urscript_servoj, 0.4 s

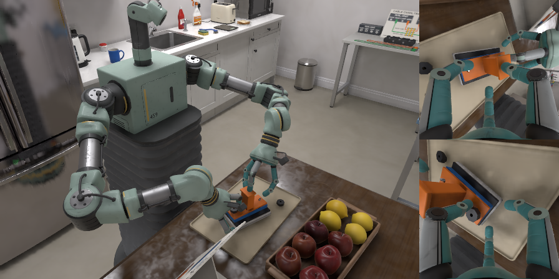R joints 66 43 -72 107 -121 78 -37, 506 -99 49, 14 49 -86, -23 -83 -51, 65, tips 0 -42 147, 34 20 146, -35 20 146. L joints 71 33 -70 101 -114 77 -42, 518 10 107, 9 -62 -78, 8 -78 63, 59, tips 0 33 146, 35 -20 147, -34 -20 147. Torso joints 429. Base. Camera 910 -664 798, -55 63 -55, 76 65 -1
servoj([1.1606, 0.7439, -1.2626, 1.8660, -2.1111, 1.3662, -0.6434]) # right
rq_move(139) # right
set_thumb([0.000, -0.042, 0.147]) # right
set_index([0.034, 0.020, 0.146]) # right
set_middle([-0.035, 0.020, 0.146]) # right
servoj([1.2352, 0.5678, -1.2242, 1.7697, -1.9949, 1.3355, -0.7322]) # left
rq_move(149) # left
set_thumb([0.000, 0.033, 0.146]) # left
set_index([0.035, -0.020, 0.147]) # left
set_middle([-0.034, -0.020, 0.147]) # left
set_torso([0.429])
set_base([0.000, 0.000, 0.0000])

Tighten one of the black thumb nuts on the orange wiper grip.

servoj([1.1687, 0.7511, -1.2590, 1.8670, -2.1013, 1.3764, -0.6474]) # right
rq_move(162) # right
set_thumb([0.000, -0.037, 0.146]) # right
set_index([0.026, 0.015, 0.146]) # right
set_middle([-0.027, 0.015, 0.146]) # right
servoj([1.2345, 0.5654, -1.2345, 1.7658, -2.0039, 1.3411, -0.7287]) # left
rq_move(152) # left
set_thumb([0.000, 0.031, 0.145]) # left
set_base([0.000, 0.000, 0.0002])
